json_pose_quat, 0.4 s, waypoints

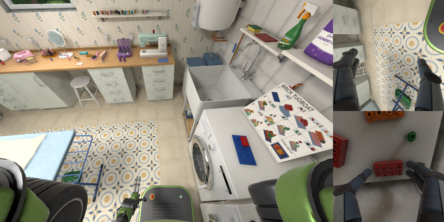R 43 -882 876, 0 0 -100, 100 8 0, 77, tips 0 -48 145, 12 47 147, -12 47 147. L 202 219 512, 72 0 -69, -69 0 -72, 126, tips 0 75 145, 12 -74 147, -12 -74 147. Base. Head 0 52. Camera 106 -3 1595, 62 0 -78, 0 -100 0
{"right": {"position": [0.043, -0.882, 0.876], "rotation": [0.001, -0.680, -0.733, 0.001], "gripper": 0.077, "thumb": [0.000, -0.048, 0.145], "index": [0.012, 0.047, 0.147], "middle": [-0.012, 0.047, 0.147]}, "left": {"position": [0.202, 0.219, 0.512], "rotation": [0.278, -0.650, 0.651, -0.275], "gripper": 0.126, "thumb": [0.000, 0.075, 0.145], "index": [0.012, -0.074, 0.147], "middle": [-0.012, -0.074, 0.147]}, "base": [0.000, 0.000, 0.000], "head": [0.001, 0.899]}

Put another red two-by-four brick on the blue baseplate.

{"right": {"rotation": [0.001, -0.680, -0.733, 0.002], "gripper": 0.056, "thumb": [0.000, -0.035, 0.145], "index": [0.012, 0.035, 0.147], "middle": [-0.012, 0.036, 0.147]}, "left": {"rotation": [0.277, -0.650, 0.651, -0.276]}}
